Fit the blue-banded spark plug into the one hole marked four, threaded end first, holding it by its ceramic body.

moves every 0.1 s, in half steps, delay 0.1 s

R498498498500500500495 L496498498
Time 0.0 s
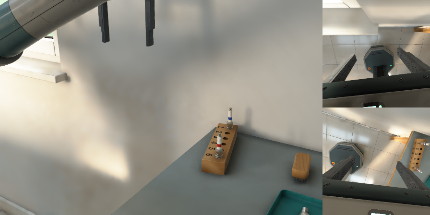C521 R474548501500600500590500457128e477496417 L387546580500600500590500457128e305493597

R506502496
R522510493502504498491
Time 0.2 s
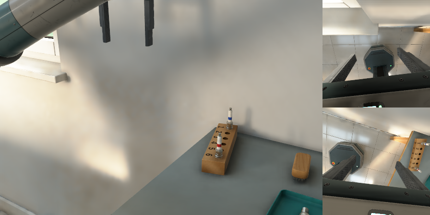C521 R474548501500600500590500457123e477496417 L387546579500600500590500457128e305493597

R544522488504508496500
R567536483508510496488
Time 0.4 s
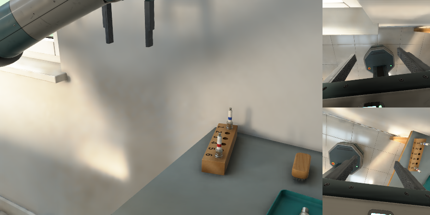C521 R476549500500600500590500456114e477497417 L387546579500600500590500457128e305492597

R587546478508512494500
R601554476510514494489
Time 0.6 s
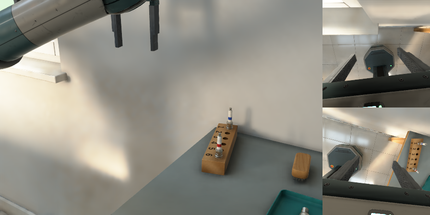C521 R481552499501600503588500453102e479502415 L387546579500600500590500457128e305492597

R609556473510516492500e523606477
R611558473510518492488e511582474
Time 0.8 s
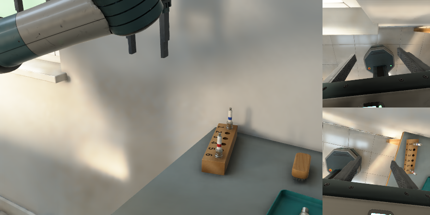C521 R490557497503600505586500450091e481511413 L387546579500600500590500457128e305492597

R611558473510516490500e493532466
R613558471510518490489e483500465 L496498500
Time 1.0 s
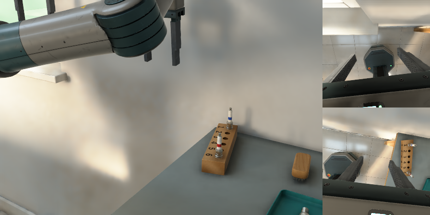C521 R500562495505600508584501445079e483520410 L388546579500600500590500457128e305493597

R615558469510518490500e481490467
R617558467510518490488
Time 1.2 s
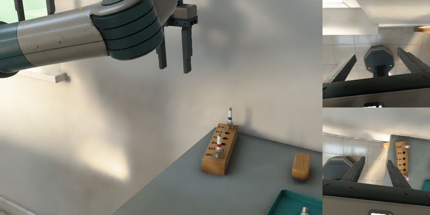C521 R511568493508599511580500441068e481520406 L387546580500600500590500457128e305493597

R617560467510518490500
R619560469510516490492
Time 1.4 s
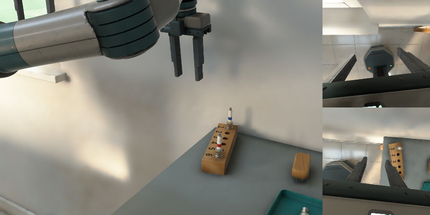C521 R518572491510599513578500438056e480520405 L387546580500600500590500457128e305493597

R611556469510516490500
R601548472508514490496
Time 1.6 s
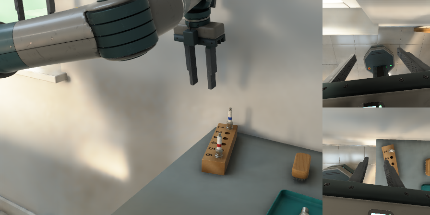C521 R528577489513598515575501434048e480520404 L387546580500600500590500457128e305493597

R583538477508514492500
R565528483506510492500
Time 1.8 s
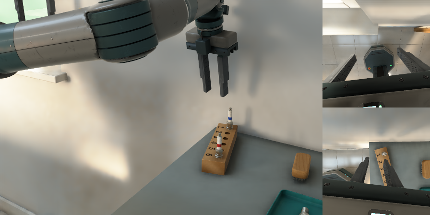C521 R536581487515597517573501431044e480521403 L388546580500600500590500457128e305493597

R542518488
R522508493502504496500
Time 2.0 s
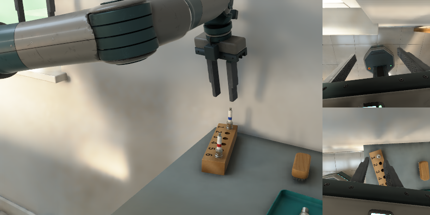C521 R541584485517597518571501429044e480522404 L387546580500600500590500457128e305493597

hold
R500498498
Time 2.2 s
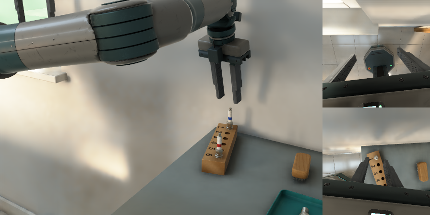C521 R543585485518597518570500429044e480523404 L387546580500600500590500457128e305493597

hold
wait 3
R496494498
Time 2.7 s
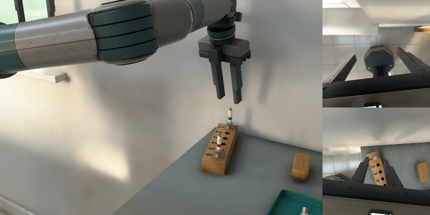C521 R543585485519597518570500428044e480523404 L387546580500600500590500457128e305493597

R494494498
hold
hold
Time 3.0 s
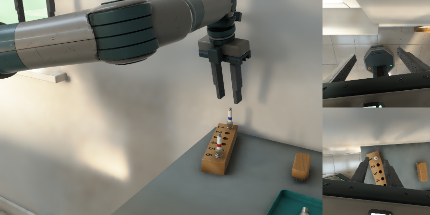C521 R543585485519597518570500428044e480522404 L387546580500600500590500457128e305493597

hold
R498510500500500500497
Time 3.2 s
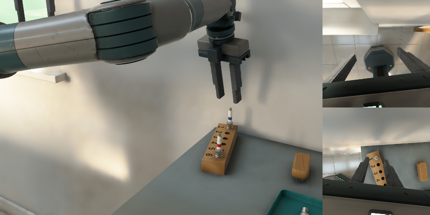C521 R543585485519597518570500428044e480522403 L387546580500600500590500457128e305493597

R500526500
R502546502500500500496
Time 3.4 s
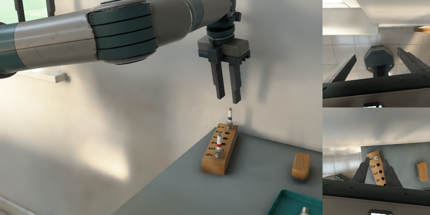C521 R543585485519597518570500428041e480522403 L387546580500600500590500457128e305493597

R506558504500500500495
R506560506
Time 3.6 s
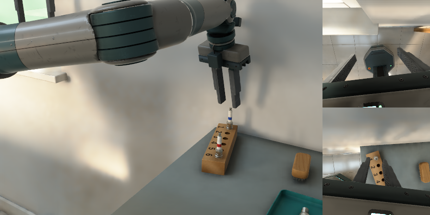C521 R543589485518597518570500428036e480523404 L387546580500600500590500457128e305493597

R506556506
R504544506
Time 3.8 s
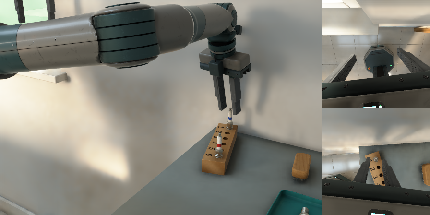C521 R545596486518597518570500428036e481525405 L387546580500600500590500457128e305493597

R502534504
R500518504
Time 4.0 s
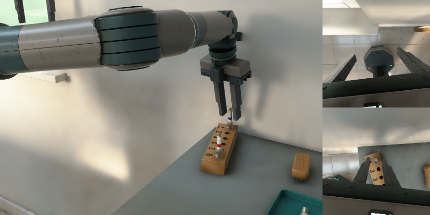C521 R545599486518597518570500428036e482526406 L387546580500600500590500457128e305493597

hold
hold
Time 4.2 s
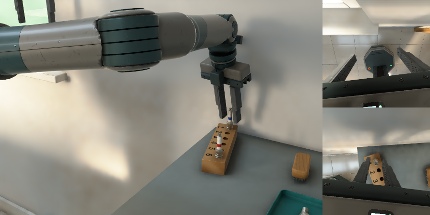C521 R545601487518597518570500428036e482527406 L387546580500600500590500457128e305493597

hold
R498498498
hold
R498498498500500500492
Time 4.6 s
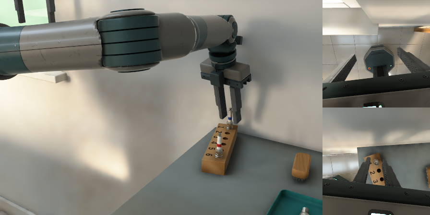C521 R545601487518597518570500428036e482527406 L387546580500600500590500457128e305493597

hold
R498496500500500500492
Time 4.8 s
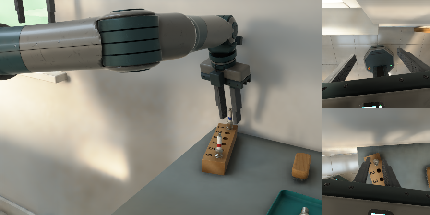C521 R545601487518597518570500428028e482527406 L387546580500600500590500457128e305493597

hold
R498496498500500500492
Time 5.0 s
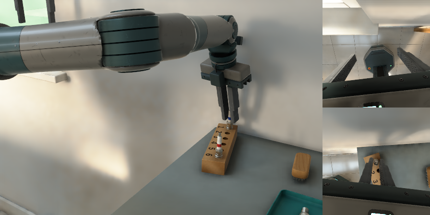C521 R545601487518597518570500428020e482527406 L387546580500600500590500457128e305493597

R496498498
R496498498500500500495
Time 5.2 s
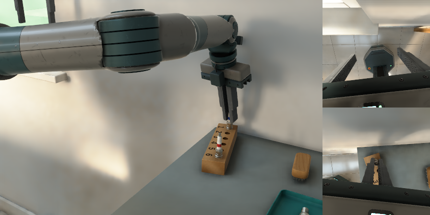C521 R545601487518597518570500428012e482527406 L387546580500600500590500457128e305493597

hold
hold
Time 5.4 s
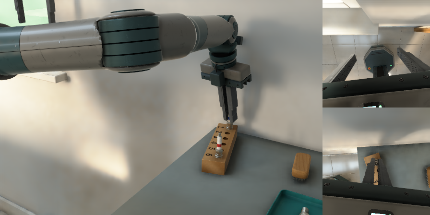C521 R545601487518597518570500428010e482527406 L387546580500600500590500457128e305493597

hold
R498490498500500500496
R498476498
R498460498
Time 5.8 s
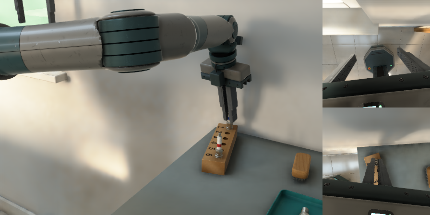C521 R545600487518597518570500428010e482527406 L387546580500600500590500457128e305493597

R498446500
R493444486500502498500
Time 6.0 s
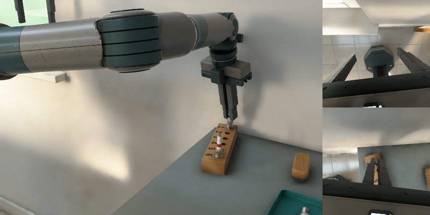C521 R545597487518597518570500428009e482527406 L387546580500600500590500457128e305493597

R484448463500508500500
R475460435500512500500
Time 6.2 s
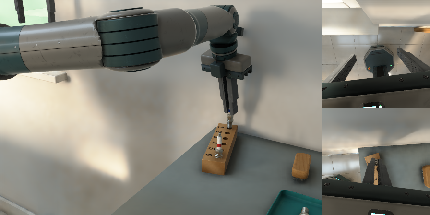C521 R545594486518597518570500428009e482526406 L387546580500600500590500457128e305493597

R466474413500516500500
R464488403500520500500
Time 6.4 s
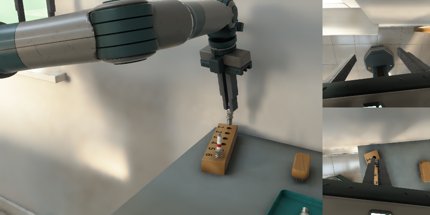C521 R544590482519597517567500426009e479521402 L388546580500600500590500457128e305493597

R462496401500520500500
R468504415500518502500
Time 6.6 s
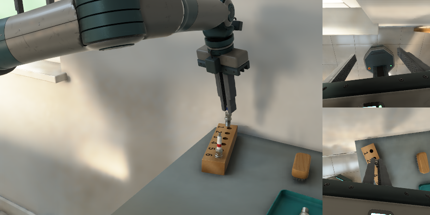C521 R541589475520597516564500423009e474514397 L387545579500600500590500457128e305493597

R475514437500512502500
R484518463
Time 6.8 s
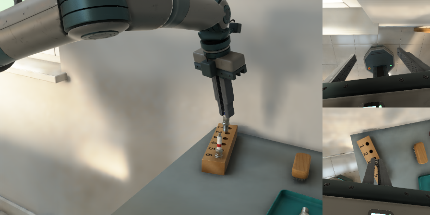C521 R539589467521596516559500419009e469509393 L387545579500600500590500457128e305493597

hold
R496504492500502500500
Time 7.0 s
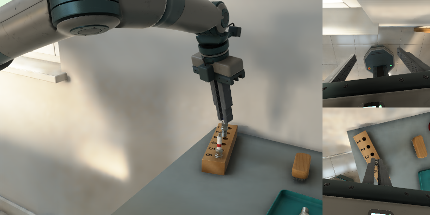C521 R537591463521597515557500418009e467508391 L387545580500600500590500457128e305493597

hold
hold
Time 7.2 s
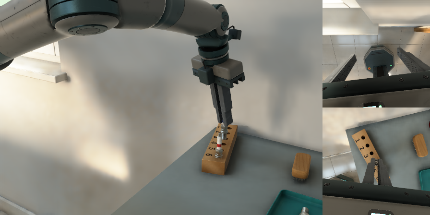C521 R537592463521597515557501418009e467507391 L388546580500600500590500457128e305493597

hold
R498502500
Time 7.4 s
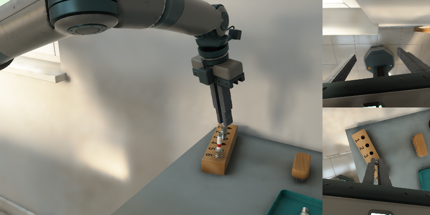C521 R537592462521597515556501417009e467507391 L387546580500600500590500457128e305493597

R498508500
R498512500
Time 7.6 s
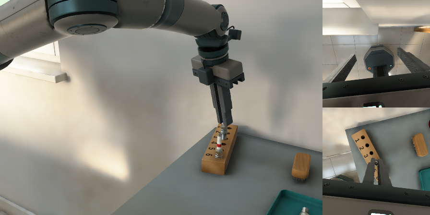C521 R537593462521597515556501417009e467508391 L387546580500600500590500457128e305493597

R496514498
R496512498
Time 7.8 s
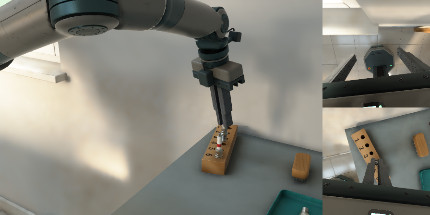C521 R537594462521597515556501417009e467508391 L387546580500600500590500457128e305493597

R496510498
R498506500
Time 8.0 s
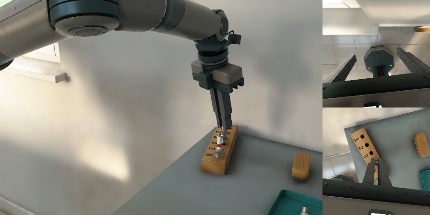C521 R537595462521597515556501417009e467508391 L387546580500600500590500457128e305493597

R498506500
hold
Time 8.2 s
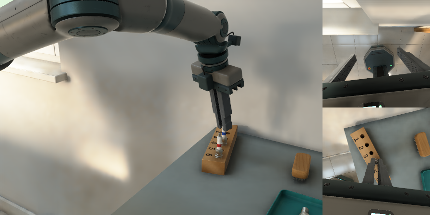C521 R537596462521597515556501417010e467508391 L387546580500600500590500457128e305493597

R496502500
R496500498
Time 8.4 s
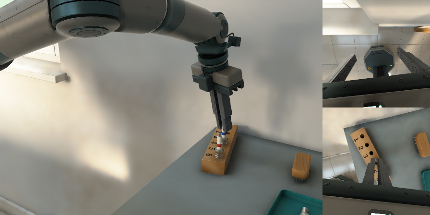C521 R537596463521597515556501417010e468508391 L387546580500600500590500457128e305493597

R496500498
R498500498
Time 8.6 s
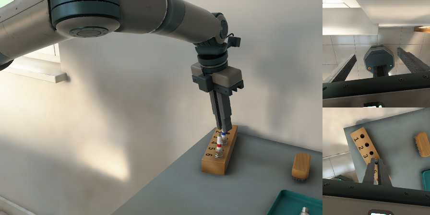C521 R537597463521597515556500417010e468508391 L387546580500600500590500457128e305493597

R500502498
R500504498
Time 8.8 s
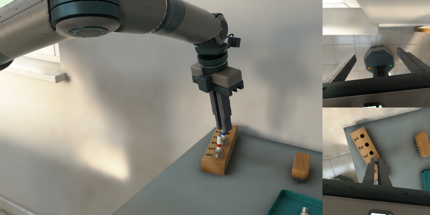C521 R537597462521597515556501417010e467508391 L387546580500600500590500457128e305493597

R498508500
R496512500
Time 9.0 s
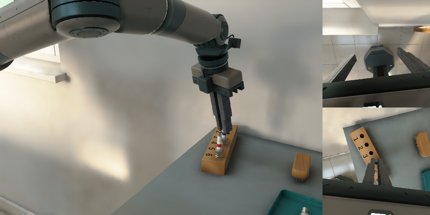C521 R537598462521597515556501417010e468509391 L387546580500600500590500457128e305493597

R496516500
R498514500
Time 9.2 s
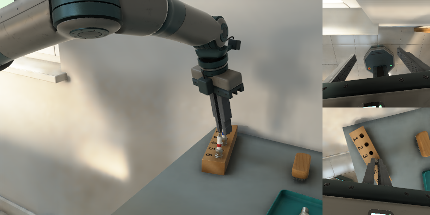C521 R537599462521597515556500417010e468509391 L387546580500600500590500457128e305493597

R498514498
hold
